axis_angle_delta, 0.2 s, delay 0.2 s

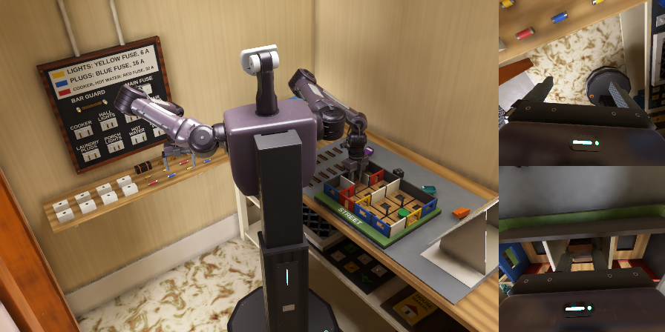R 252 -405 57, -7 2 -100, 42 -91 -5, 34. L 443 352 151, 0 0 -100, 0 -100 0, 110. Base. Camera -1181 199 1189, 83 -8 -56, -15 -99 -8

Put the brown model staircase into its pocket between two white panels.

right position: 0.4 -0.2 -0.2; rotation: -0.04 -1.00 -0.08 1.3; gripper: 0.0
left position: 0.0 0.0 0.0; rotation: 0.91 0.40 -0.01 0.1
base: 0.0 0.0 0.0
